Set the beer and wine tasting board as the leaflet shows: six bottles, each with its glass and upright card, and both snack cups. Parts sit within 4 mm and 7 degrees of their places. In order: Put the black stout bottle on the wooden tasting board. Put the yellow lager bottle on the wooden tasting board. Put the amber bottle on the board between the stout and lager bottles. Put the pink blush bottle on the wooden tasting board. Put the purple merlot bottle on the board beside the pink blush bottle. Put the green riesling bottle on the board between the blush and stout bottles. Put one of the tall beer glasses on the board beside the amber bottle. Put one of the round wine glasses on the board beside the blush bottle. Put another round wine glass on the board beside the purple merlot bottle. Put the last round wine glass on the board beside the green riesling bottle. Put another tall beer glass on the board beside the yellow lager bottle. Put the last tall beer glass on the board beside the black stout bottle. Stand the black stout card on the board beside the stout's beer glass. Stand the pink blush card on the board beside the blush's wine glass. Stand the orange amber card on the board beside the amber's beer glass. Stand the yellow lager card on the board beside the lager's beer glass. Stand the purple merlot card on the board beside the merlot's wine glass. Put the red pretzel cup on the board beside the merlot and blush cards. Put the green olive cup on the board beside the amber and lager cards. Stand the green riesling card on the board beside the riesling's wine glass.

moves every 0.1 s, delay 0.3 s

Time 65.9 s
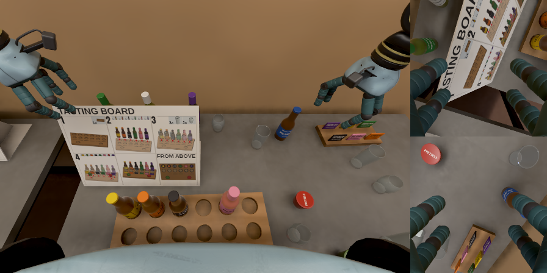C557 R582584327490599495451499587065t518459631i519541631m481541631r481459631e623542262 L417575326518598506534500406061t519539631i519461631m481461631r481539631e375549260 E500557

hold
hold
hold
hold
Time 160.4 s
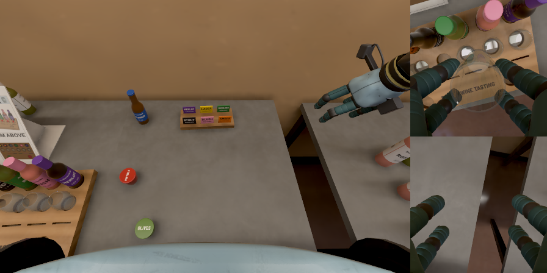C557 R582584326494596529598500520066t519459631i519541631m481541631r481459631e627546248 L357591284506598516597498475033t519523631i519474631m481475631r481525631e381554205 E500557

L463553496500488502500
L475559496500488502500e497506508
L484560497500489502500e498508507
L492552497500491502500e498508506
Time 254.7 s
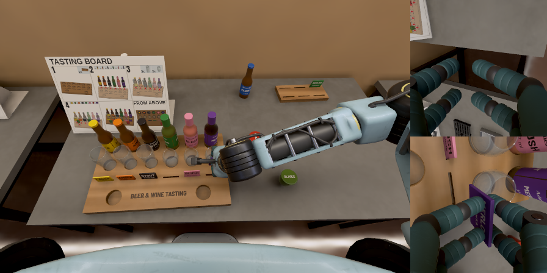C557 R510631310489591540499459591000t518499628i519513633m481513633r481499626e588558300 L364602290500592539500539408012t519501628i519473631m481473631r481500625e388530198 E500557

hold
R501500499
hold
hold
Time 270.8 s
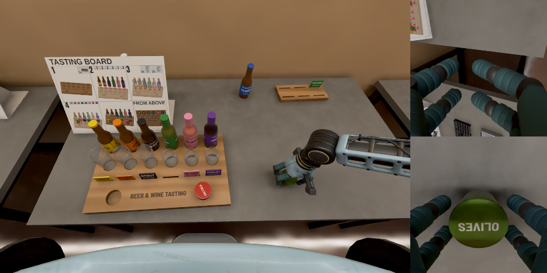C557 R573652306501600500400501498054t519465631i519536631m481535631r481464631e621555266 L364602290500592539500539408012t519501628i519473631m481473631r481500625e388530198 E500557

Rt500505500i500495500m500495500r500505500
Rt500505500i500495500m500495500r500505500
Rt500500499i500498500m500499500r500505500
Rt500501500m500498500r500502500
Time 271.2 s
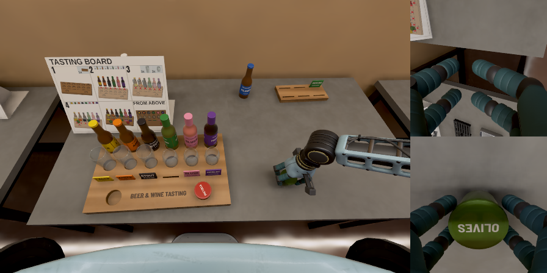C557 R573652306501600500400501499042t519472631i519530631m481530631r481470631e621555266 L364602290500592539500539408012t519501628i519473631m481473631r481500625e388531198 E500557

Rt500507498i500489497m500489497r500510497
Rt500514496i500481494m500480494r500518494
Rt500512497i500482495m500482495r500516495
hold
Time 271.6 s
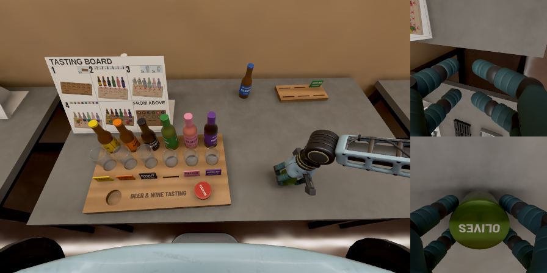C557 R573652307501600500400501499039t519473631i519528631m481529631r481473631e621555266 L364602290500592539500539408012t519501628i519473631m481473631r481500625e388531198 E500557

R501493499i500484496 L505498502
R501482499 L514495508
R500467499 L526491517
R500454500i500483495m500482495r500516495 L538487525
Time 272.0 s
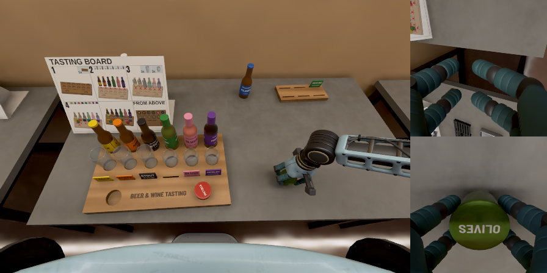C557 R573652306501600500400501499035t519475630i519527631m481527631r481475631e621555266 L364602290500592539500539408012t519501628i519473631m481473631r481500625e388531198 E500557

R500450500t500512497i500480494m500480494r500518494 L546484530
R500453499t500514496i500478493m500478493r500521493 L550483533
R500465499i500477493m500477493r500522493 L551483534
R500480499t499514496 L552483535
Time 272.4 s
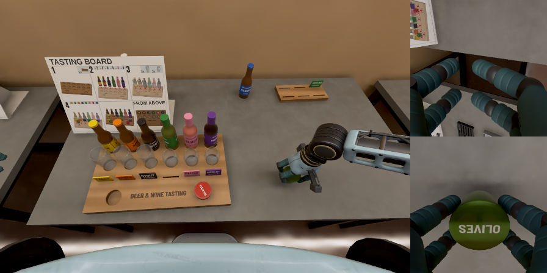C557 R573643306501600500400501499035t519475630i519527631m481527631r481475631e623553261 L371600295499592539500539408012t519501628i519473631m481473631r481500625e387529201 E500557

R500491499m500477492 L552483535
L552482535500501499500
L552482534
L551483534
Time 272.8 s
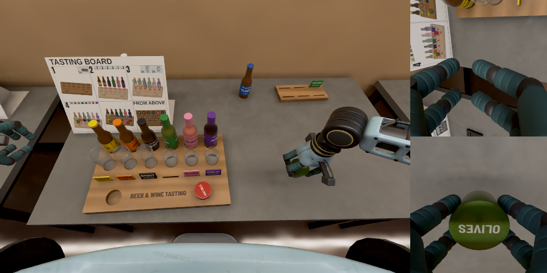C557 R573631307500600500400500499035t519475630i519526631m481526631r481475631e625550256 L386595305499592539500539408012t519501628i519473631m481473631r481500625e381529210 E500557

L548484531
L541486527
L530489519
L517494510
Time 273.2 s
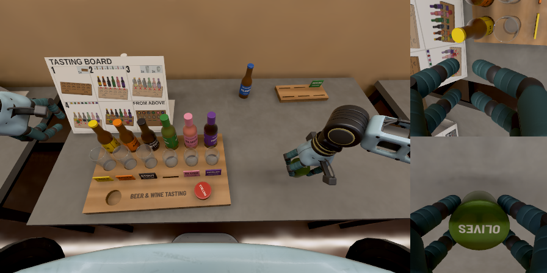C557 R573630306501600500400501499035t519475630i519526631m481526631r481475631e625550256 L406588318500592538500538408012t519501628i519473631m481473631r481500625e374536228 E500557

hold
hold
hold
hold
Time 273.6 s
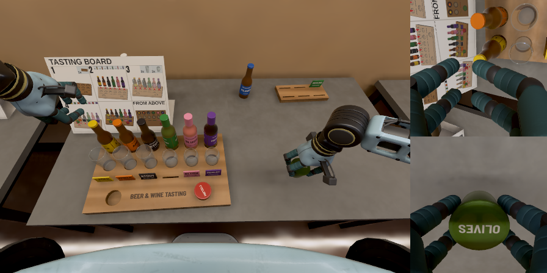C557 R573630306501600500400501499035t519475630i519526631m481526631r481475631e625550255 L417585326500592538500538408012t519501628i519473631m481473631r481500625e372546243 E500557

hold
hold
hold
L499500498
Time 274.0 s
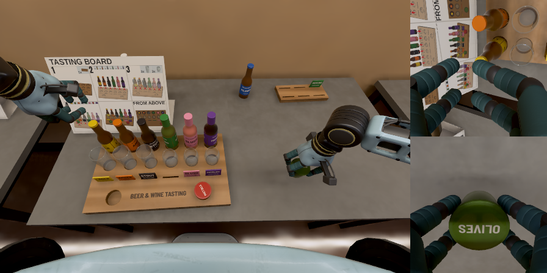C557 R573630306501600500400501499035t519475630i519526631m481526631r481475631e625550256 L417584326500592539500539408012t519501628i519473631m481473631r481500625e372546244 E500557

hold
hold
hold
hold
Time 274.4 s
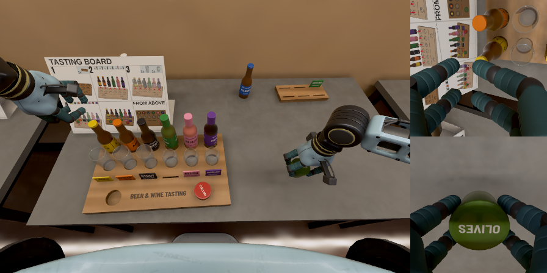C557 R573630306501600500400501499035t519475630i519526631m481526631r481475631e625550256 L417585326500592539500539408012t519501628i519473631m481473631r481500625e372546244 E500557

B498506500
B495517501
B491530501
B488540501
B485549501
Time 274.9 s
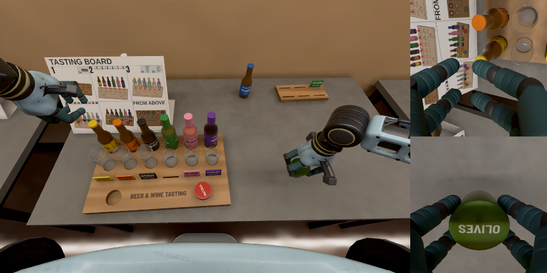C557 R572630306500600500400500499035t519475630i519526631m481526631r481475631e624550255 L417584326500592539500539408012t519501628i519473631m481473631r481500625e371546243 E500557

B483555501
B482559502
B482559502
B482557501
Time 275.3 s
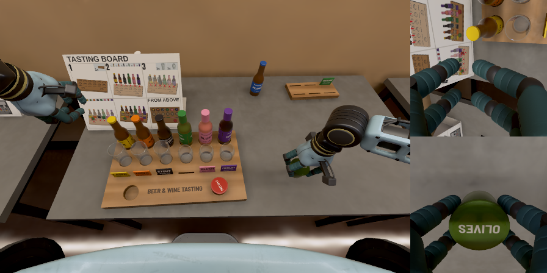C557 R572630306500600500400500498035t519475630i519526631m481526631r481475631e624550256 L416585326500592539500539408012t519501628i519473631m481473631r481500625e371545243 E500557

B484552501
B486546501
B489536501
B492525501
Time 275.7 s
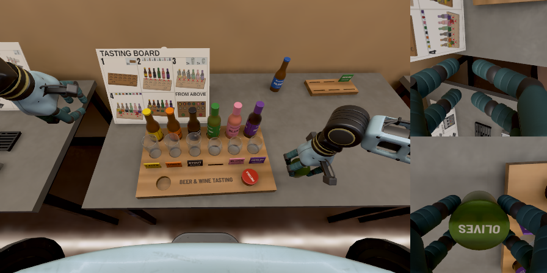C557 R573630306501600500400501499035t519475630i519526631m481526631r481475631e625550256 L417585326500592539500539408012t519501628i519473631m481473631r481500625e372546244 E500557

R504501500 B496513501
hold
hold
hold
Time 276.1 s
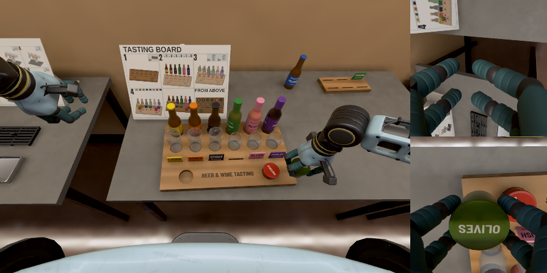C557 R574629307501600500400501499035t519475630i519526631m481526631r481475631e627550256 L418585326501592539500539408012t519501628i519473631m481473631r481500625e374546245 E500557

hold
hold
hold
hold
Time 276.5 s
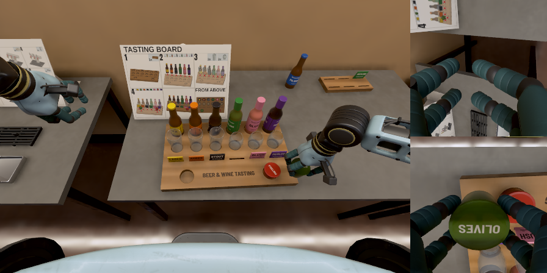C557 R573630306500600500400500499035t519475630i519526631m481526631r481475631e624550256 L417584326500592539500539408012t519501628i519473631m481473631r481500625e372546244 E500557

hold
R489501499
R474502499
R456504500
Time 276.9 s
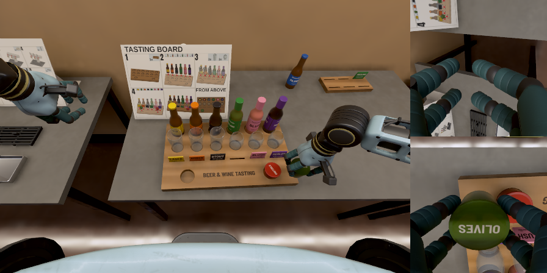C557 R573630306501600500400501499035t519475630i519526631m481526631r481475631e625550256 L417585326500592539500539408012t519501628i519473631m481473631r481500625e372546244 E500557

R444505501500499500500
R436506501
R433506500e462502560
R432506499
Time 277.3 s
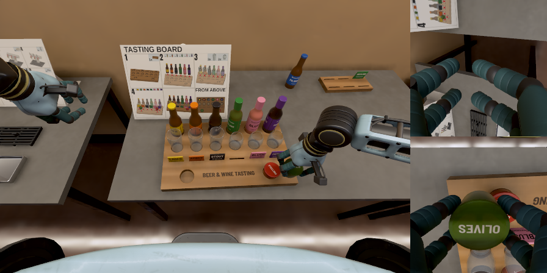C557 R565631306501600500400501499035t519475630i519526631m481526631r481475631e623550263 L417585326500592539500539408012t519501628i519473631m481473631r481500625e372546244 E500557

R432507499500499501500
R432507499
R432506500
R432506500i501477492m501477492r501522493
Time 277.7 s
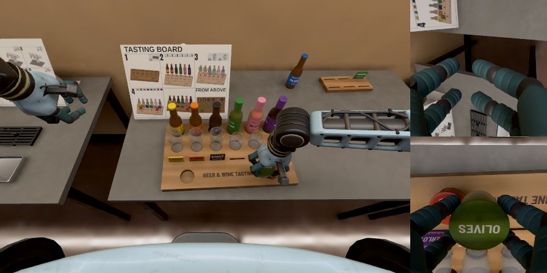C557 R544633307502600500400502498035t519475630i519526631m481526631r481475631e611551282 L417585326500592539500539408012t519501628i519473631m481473631r481500625e372546244 E500557

R432506500501499502500e438511530
R432507500
R433507500
R434508500500499501500i501477492m501477492r501522493
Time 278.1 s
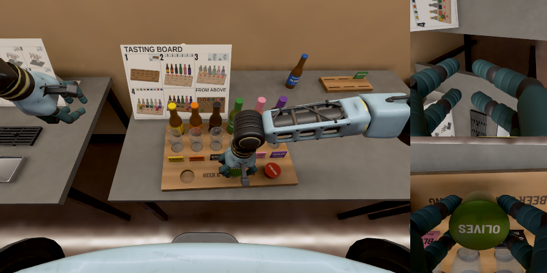C557 R524635307502600499400502497035t519475630i519526631m481526631r481475631e592556298 L417585326500592539500539408012t519501628i519473631m481473631r481500625e372546244 E500557

R438509499i501477492m501477492r501522493
R450512499i501477492m501477492r501522493
R465513499i501477492m501477492r501522493
R482510500i501477492m501477492r501522493
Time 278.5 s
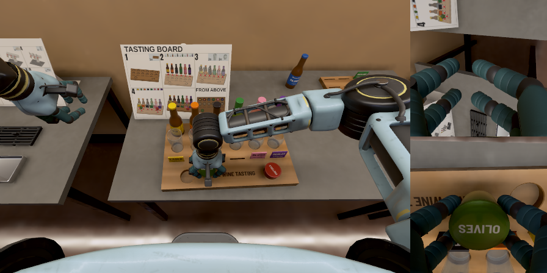C557 R501638308501600500400501496035t519475630i519526631m481526631r481475631e571560305 L417585326500592539500539408012t519501628i519473631m481473631r481500625e372546244 E500557

R493505500i501477493m501477492r501522493
Ri501477493m501477492r501522493
Ri501477493m501477492r501522493
Ri501477493m501477492r501522493
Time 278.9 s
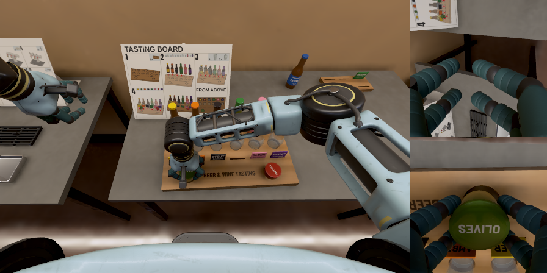C557 R485642307501600499400501495035t519475630i519526631m481526631r481475631e557564305 L417585326500592539500539408012t519501628i519473631m481473631r481500625e373546244 E500557

Ri501477492m501477492r501522493
R501500499i501477492m501477492r501522493
R502502499i501477492m501477492r501522493
R502506499i501477492m501477492r501522493
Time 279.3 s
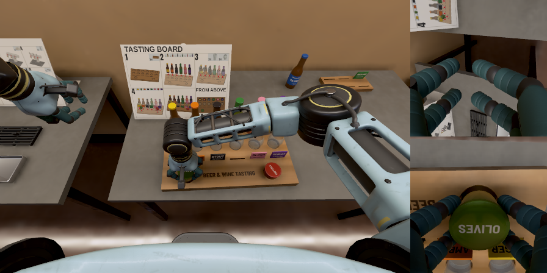C557 R484643308501600500400501495035t519475630i519526631m481526631r481475631e557565305 L417585326500592539500539408012t519501628i519473631m481473631r481500625e372546244 E500557

R502512499i501477492m501477492r501522493
R501514499i501477493m501477492r501522493
R501513499i501477493m501477492r501522493
R501509499i501477492m501477492r502522493
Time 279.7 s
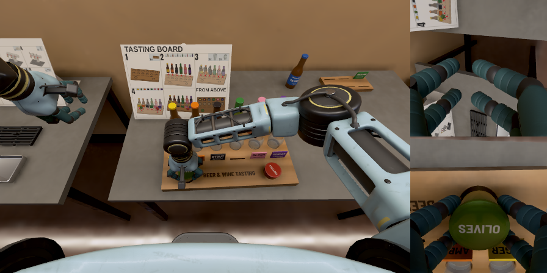C557 R484643308501600500400501495035t519475630i519526631m481526631r481475631e557565305 L417585326500592539500539408012t519501628i519473631m481473631r481500625e373546244 E500557

Ri502477492m502477492r502522493
Ri502477492m502477492r502522493
Ri502477492m502477491r502522492
Ri502477492m502477491r502522492
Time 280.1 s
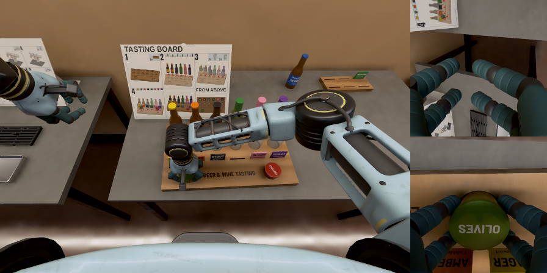C557 R484648308501600500400501495035t519475630i519526631m481526631r481475631e556568304 L417585326500592539500539408012t519501628i519473631m481473631r481500625e373546244 E500557

Ri502477492m502477492r502522493
Rt499510498i501483495m501482495r501517495
Rt500504500i500494499m500494499r500506499
Rt500499500i500501500m500501500r500499500
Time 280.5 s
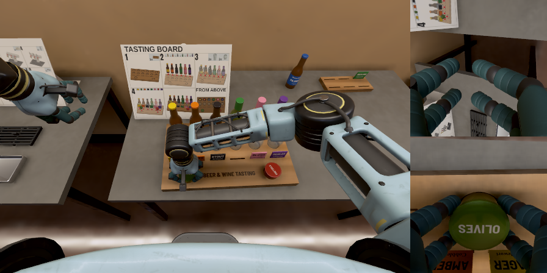C557 R484649308501600500400501495034t519475630i519526631m481526631r481475631e556568304 L417585326500592539500539408012t519501628i519473631m481473631r481500625e373546244 E500557

R501498499t500497500i500503500m500503500r500497500
Rt500495500i500505500m500505500r500495500
R501497499t500483500i500517500m500517500r500483500
R501496499t500484500i500517500r500483500
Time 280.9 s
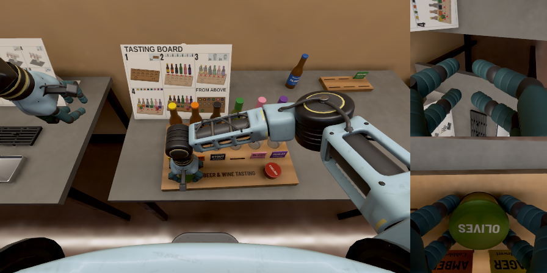C557 R484649308501600500400501495038t519474631i519528631m481528631r481473631e556568304 L417585326500592539500539408012t519501628i519473631m481473631r481500625e373546244 E500557

R501487499t500489500i500511500m500511500r500488500e501492502
R501476499e502485504
R501462499r500499500
R501450499
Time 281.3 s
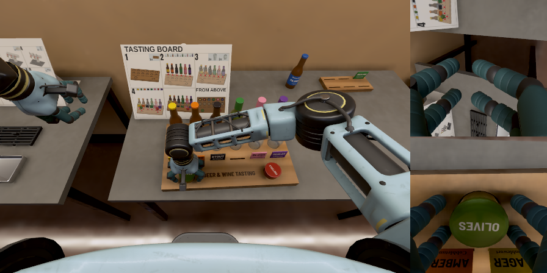C557 R484648308501600500400501495063t519460631i519540631m481539631r481461631e556568304 L417585326500592539500539408012t519501628i519473631m481473631r481500625e373546244 E500557

R501443499
R501439499
R501438499
R501438499e504471502
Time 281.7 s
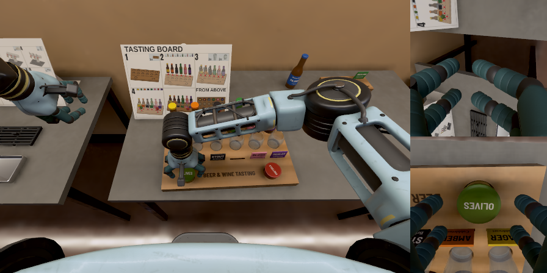C557 R484635308500600500400500496070t519457631i519543631m481543631r481457631e558561305 L417585326500592539500539408012t519501628i519473631m481473631r481500625e373546244 E500557

R501438499e502469501 Le500498500
R501440499
R501447498
R501457498
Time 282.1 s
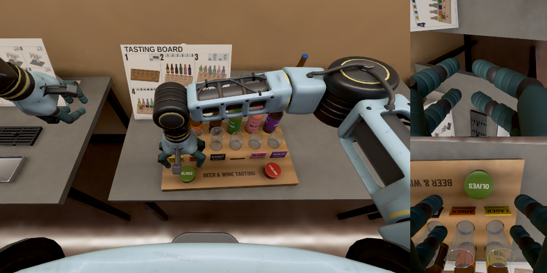C557 R484614308500600500400500496070t519457631i519543631m481543631r481457631e560553307 L417585326500592539500539408012t519501628i519473631m481473631r481500625e372546244 E500557

R501473498
R501486499
hold
hold
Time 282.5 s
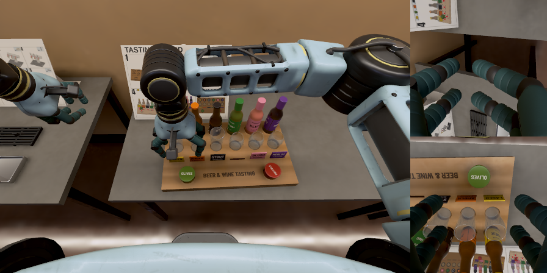C557 R484597308500600500400500496070t519457631i519543631m481543631r481457631e561544307 L417585326500592539500539408012t519501628i519473631m481473631r481500625e373546244 E500557

hold
hold
B502497500
B506490500
B510483500
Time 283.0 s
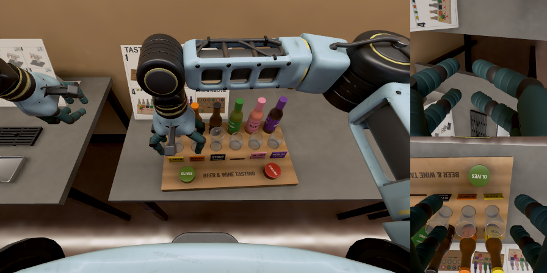C557 R484595308501600500400501496070t519457631i519543631m481543631r481457631e561543306 L417585326500592539500539408012t519501628i519473631m481473631r481500625e372546244 E500557

B513477500
B517470500
B521464500
B524459500
